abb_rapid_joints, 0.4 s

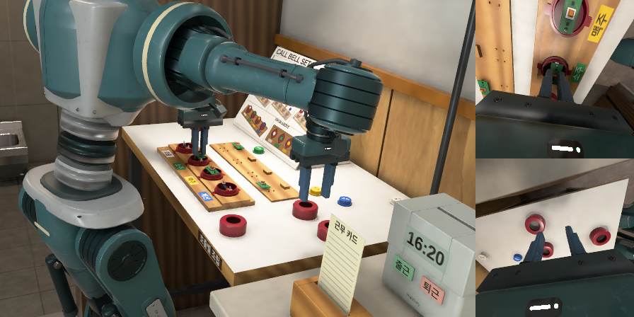R joints 61 94 -77 135 -100 77 -27, 280 -355 117, 0 0 -100, -94 34 0, 42. L joints 81 31 -105 116 74 -76 -22, 353 83 54, 0 0 -100, -94 33 0, 11. Torso joints 464. Base. Camera -546 -920 575, 67 64 -37, 71 -70 7
T_ROB_R: MoveAbsJ [61.4,93.8,-77.4,135.1,-100.2,77.3,-27.4], vmax, fine, tool0;
T_ROB_R: g_MoveTo 41.9;
T_ROB_L: MoveAbsJ [81.3,30.7,-105.5,115.6,74.1,-75.7,-21.6], vmax, fine, tool0;
T_ROB_L: g_MoveTo 10.8;
Set_torso [463.8];
Set_base [0.0,0.0,0.0];

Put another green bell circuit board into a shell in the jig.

T_ROB_R: MoveAbsJ [61.4,93.7,-77.4,135.1,-100.2,77.3,-27.5], vmax, fine, tool0;
T_ROB_L: MoveAbsJ [80.3,30.5,-106.0,114.9,73.0,-74.9,-21.7], vmax, fine, tool0;
T_ROB_L: g_MoveTo 6.0;
Set_base [0.0,0.1,0.0];
